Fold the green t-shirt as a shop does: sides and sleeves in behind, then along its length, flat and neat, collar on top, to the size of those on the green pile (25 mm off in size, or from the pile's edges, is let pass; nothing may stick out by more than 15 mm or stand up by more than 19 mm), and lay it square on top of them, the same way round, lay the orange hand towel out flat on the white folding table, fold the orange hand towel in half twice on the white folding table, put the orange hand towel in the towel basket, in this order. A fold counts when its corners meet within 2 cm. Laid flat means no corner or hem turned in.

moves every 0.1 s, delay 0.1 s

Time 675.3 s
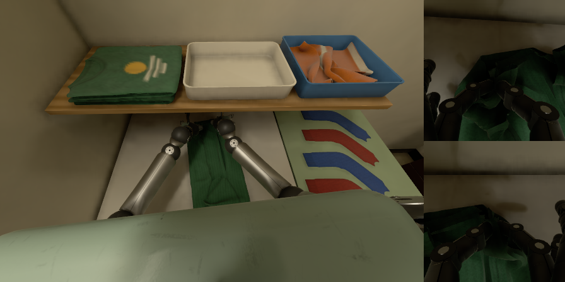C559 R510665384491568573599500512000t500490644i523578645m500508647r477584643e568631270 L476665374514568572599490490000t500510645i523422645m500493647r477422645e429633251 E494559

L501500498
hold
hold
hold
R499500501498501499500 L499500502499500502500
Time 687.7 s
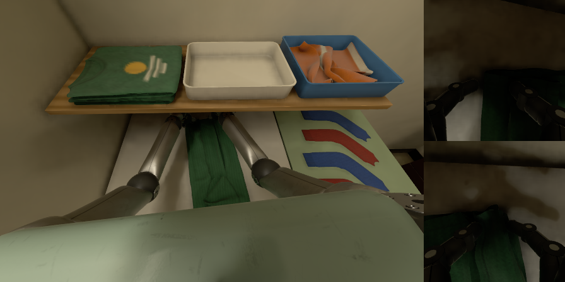C559 R509677399499590544599495513029t500476645i523602629m500523647r477601631e546621290 L460678391499591541599495513037t500528645i523401633m500473646r477397629e444622278 E494559

hold
Lt500499500m500501500
Lt500496500m500504500
L502502500t500495500m500506500
hold
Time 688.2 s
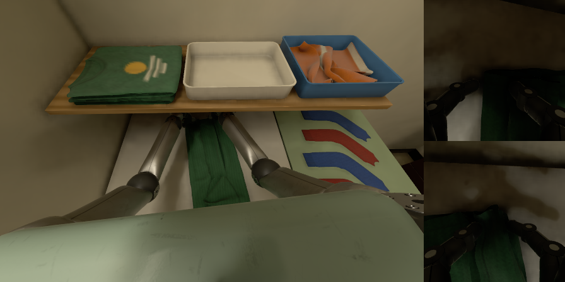C559 R509677399499590544599495513029t500476645i523602629m500523647r477601631e546621290 L461678391499591541599495513034t500527645i523402633m500475647r477397629e444622278 E494559

L503502499500500501500t500495500m500505500
L502501499500500502500t500496500m500505500
L502502499499500503500t500496500m500505500
L502502499499500504500t500496500m500505500
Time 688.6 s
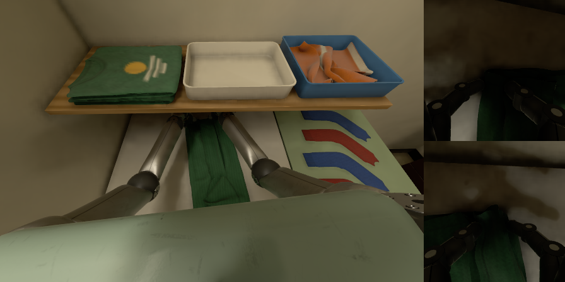C559 R509677399499590544599495513029t500476645i523602629m500523647r477601631e546621290 L462678391497591541599497513022t500521644i523402633m500481647r477397629e444621279 E494559

L502502499499500505500t500496501m500506500
L502503499499500505500t500496501m500506500
L501503499499500505500t500496501m500506500
L501503499499500505500t500496501m500506500
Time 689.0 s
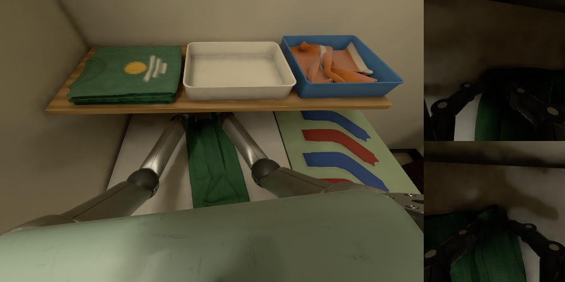C559 R509677399499590544599495513029t500476645i523602629m500523647r477601631e546621291 L463678392492591541599504512012t500517645i523402633m500487647r477397629e443620281 E494559

L501504499499500505500t500495500m500506499
L501504499499499506500t500495500m500507499
L501503499499499506500t500495500m500507499
L500503499499500504500t500501500m500507499
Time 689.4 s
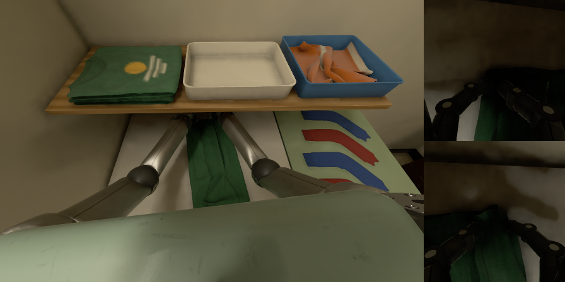C559 R509677399499590544599495513029t500476645i523602629m500523647r477601631e546621291 L465678392485590540599511513004t500512645i523402633m500490648r477397629e443618284 E494559

Lm500508499
Lt500499500m500505498
L498503498t500486494i500498498m500523487r500502502
Lt500474486i500501500m500538472r500505504
Lt500468480i500504503m500545461r500508507
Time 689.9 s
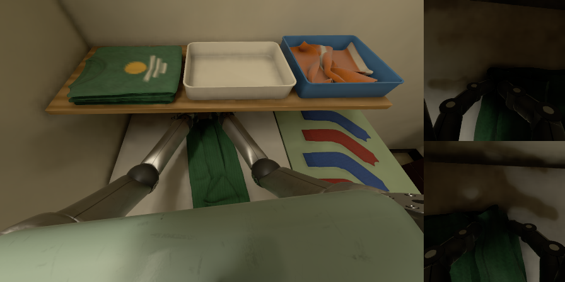C559 R509677399499590544599495513029t500476645i523602629m500523647r477601631e546621290 L465678392484590540599512512000t500512644i523402634m500494647r477398630e443617284 E494559

Li500504503m500545462
L499502498i500503502r500506505
Li500502501r500507505
Lt500470481
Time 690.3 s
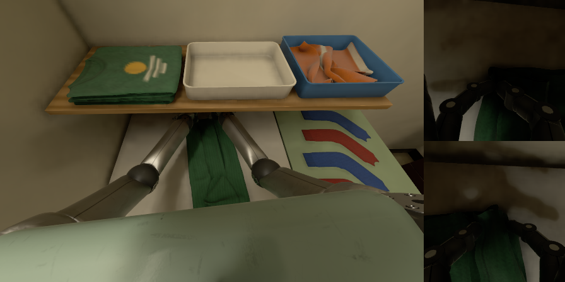C559 R509677399499590544599495513029t500476645i523602629m500523647r477601631e546621290 L465678392484590540598512512000t500511644i523410639m500494647r477405636e443617284 E494559

Rm500499500r500502498 Li500499499
R499499499500500499500t500504500m500495500 Lr500503502
R498499499t500505500 Lr500503502
R497499499500500499500m500494500 Lr500503502
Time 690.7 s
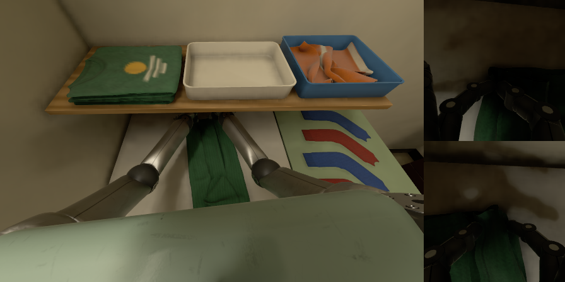C559 R509677399499590544599494514028t500476645i523602629m500522647r477601631e546621291 L465678392484590540598512513000t500511644i523415643m500494647r477411640e443617284 E494559

R497500499500500499500t500505500m500494500 Li500496497
R497499499500500498500t500505500m500494500
R497499499m500494500
R497499499500500499500t500505500m500494500
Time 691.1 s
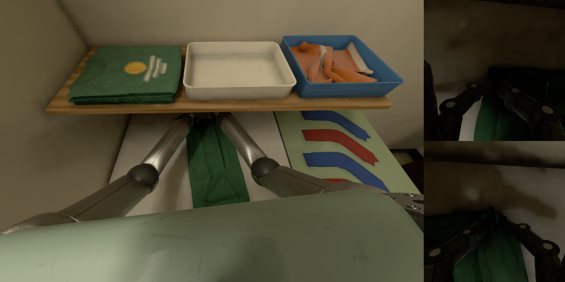C559 R508677399501590544599492513016t500482645i523602629m500515647r477600631e546620291 L465678392484590540598512513000t500511644i523416643m500494647r477413642e443617284 E494559

R497499499500500499500t500505500m500494499
R497499499501500498500m500494499
R497499499t500505500m500494500
R498499499500500499500t500505500
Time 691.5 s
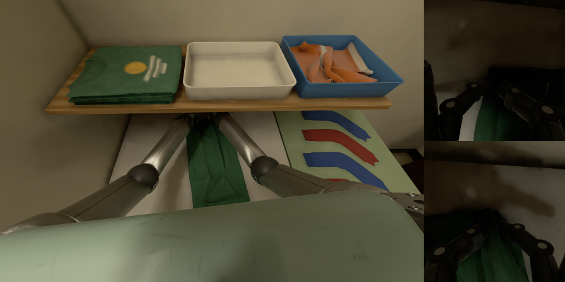C559 R506677398503590544599490513005t500487645i523602629m500509647r477600631e545620292 L465678392484590540598512513000t500511644i523416643m500494647r477414642e443617284 E494559

Rt500505500m500494500
Rt500506500m500492499
Rt500507499m500496498
Rt500512495i500499501m500481491r500501499
Rt500525486i500497503m500463476r500499501
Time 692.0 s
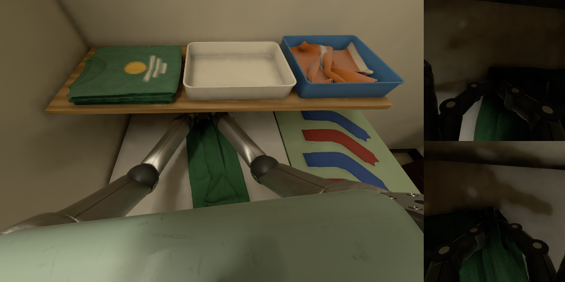C559 R506677398504590544599489513002t500489646i523602630m500509649r477600631e545620293 L465678392484590540598512513000t500511644i523416643m500494647r477414642e443617284 E494559

Rt500534477i500493505m500450459r500495504
Rt500535476i500492506m500450458r500493505
Ri500494505r500493506
Ri500493505r500493505
Ri500493504r500493504
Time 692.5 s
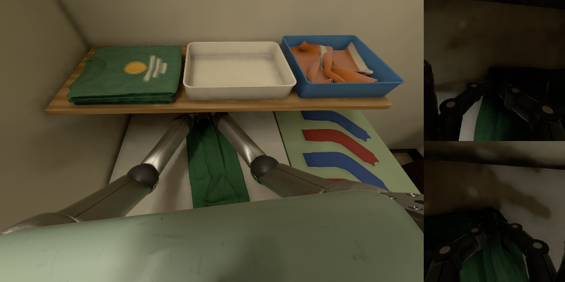C559 R506677398504590544599489513000t500489646i523595635m500508648r477594636e545620293 L465678392484590540598512513000t500511644i523416643m500494647r477414642e443617284 E494559

R503498498501500500500i500493504r500493504 L499500498501501500500
R507495498502500501500i500493504r500494503 L499497496502502500500
R509493498502500501500i500493504r500493504 L499494495502503499500
R510492497503500501500i500493504r500494503 L499491495503503499500
